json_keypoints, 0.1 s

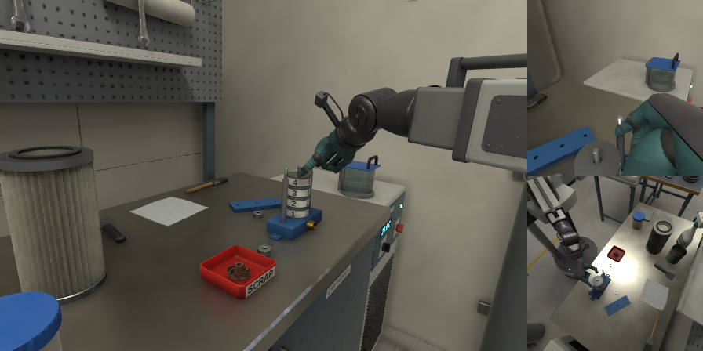R 713 -249 151, 61 20 -77, 30 -95 -1, 40, tips 15 7 122, 15 88 122, 6 36 87, -8 32 78, -18 32 70. Base. Camera 330 340 319, 64 -72 -26, -74 -67 4
{"arm": {"points": [640.0, -273.1, 242.6, 704.1, -220.4, 150.9, 722.1, -277.3, 150.2], "thumb": [14.9, 7.4, 121.8], "index": [15.1, 88.2, 122.4], "middle": [5.9, 36.0, 86.9], "ring": [-8.4, 31.5, 78.2], "little": [-18.4, 32.1, 70.4]}, "base": [0.0, 0.0, 0.000]}

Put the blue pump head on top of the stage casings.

{"arm": {"points": [628.8, -273.7, 267.0, 692.9, -220.8, 175.4, 711.0, -278.0, 174.7], "thumb": [14.8, 7.3, 121.8], "index": [15.0, 88.3, 122.7], "middle": [5.9, 36.0, 87.0], "ring": [-8.4, 31.3, 77.7], "little": [-18.1, 32.2, 70.7]}, "base": [-0.2, 0.1, 0.000]}
